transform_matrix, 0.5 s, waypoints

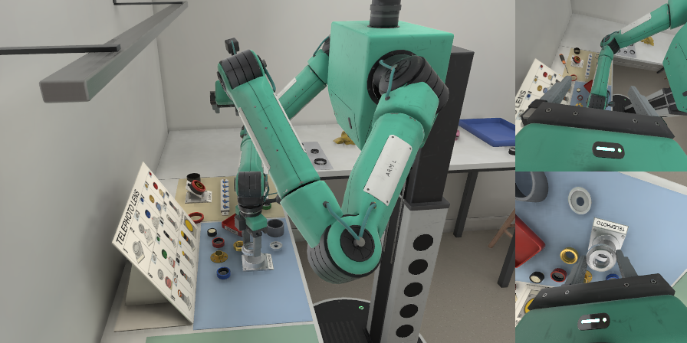R 415 94 57, 0 0 -100, -39 92 0, 56. L 431 124 493, -5 -82 -57, -100 5 1, 110. Base. Camera 482 1045 776, -8 -89 -44, -99 10 -1
right matrix: -0.919 -0.393 -0.002 0.415 -0.393 0.919 0.004 0.094 0.000 0.004 -1.000 0.057; gripper: 0.056
left matrix: -0.017 -0.999 -0.049 0.431 -0.568 0.050 -0.821 0.124 0.823 0.014 -0.568 0.493; gripper: 0.110
base: 0.000 0.000 0.000

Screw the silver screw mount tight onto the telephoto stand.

right matrix: -0.920 -0.393 -0.002 0.407 -0.393 0.920 0.005 0.103 0.000 0.006 -1.000 0.042; gripper: 0.045
left matrix: -0.017 -0.999 -0.049 0.431 -0.569 0.050 -0.821 0.123 0.822 0.014 -0.569 0.493
base: 0.001 -0.001 0.000
